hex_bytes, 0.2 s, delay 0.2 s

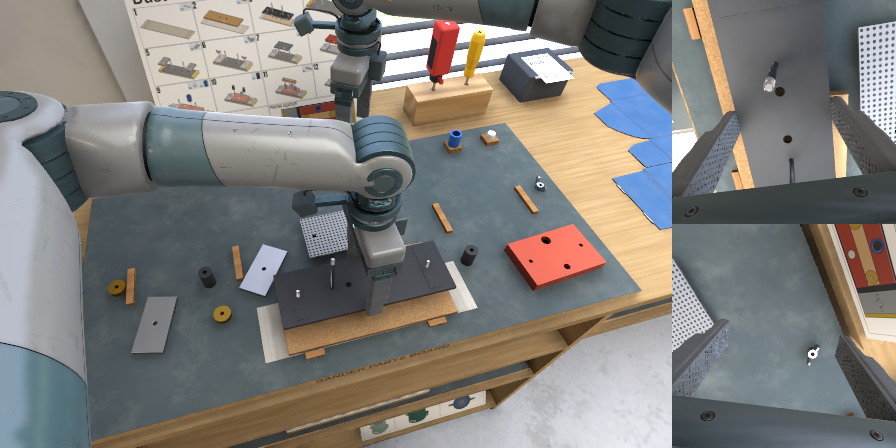R 34 497 603, 0 100 0, 32 0 95, 110. L 45 563 323, 0 100 -1, -25 0 97, 94. Base. Camera 632, 0 79 61, 100 0 0

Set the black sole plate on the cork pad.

8008008008008008002408018048008008008005BF800800800
